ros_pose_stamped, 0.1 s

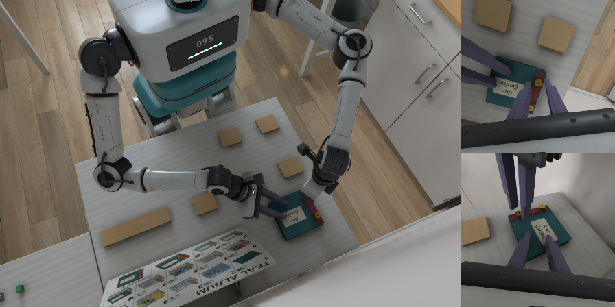R 549 21 38, 50 57 -66, 75 -66 0, 35. L 557 115 50, 0 0 -100, -29 96 0, 32. Base. Camera 681 -284 1024, -34 25 -90, 54 84 3
right_pose: {position: {x: 0.5488, y: 0.0209, z: 0.0382}, orientation: {x: -0.828, y: -0.378, z: -0.377, w: 0.171}}
right_gripper: {position: 0.0347}
left_pose: {position: {x: 0.5566, y: 0.1152, z: 0.0504}, orientation: {x: -0.145, y: 0.989, z: 0.000, w: 0.000}}
left_gripper: {position: 0.0318}
base: {forward: 0.0000, left: 0.0000, turn_left: 0.000}

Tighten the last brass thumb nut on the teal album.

right_pose: {position: {x: 0.5482, y: 0.0192, z: 0.0316}, orientation: {x: -0.832, y: -0.378, z: -0.370, w: 0.169}}
left_pose: {position: {x: 0.5869, y: 0.1103, z: 0.0564}, orientation: {x: -0.370, y: 0.929, z: 0.000, w: 0.000}}
base: {forward: 0.0000, left: 0.0000, turn_left: 0.001}
